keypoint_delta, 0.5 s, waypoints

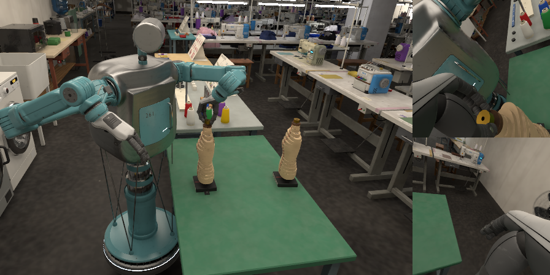R -201 444 751, 17 95 26, 82 0 -57, 96, tips 15 -11 123, 21 103 125, 4 104 125. L 30 521 1175, -1 100 -1, 78 1 -63, 20, tips 17 -29 124, 23 -63 125, 7 -65 124. Base. Camera 866, 2 46 89, 100 -4 0

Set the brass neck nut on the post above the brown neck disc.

R499500500500500501500500501t500499500i500501500m500500500 L496499500485500506519500498t498483495i500503499m499503499 B500500500
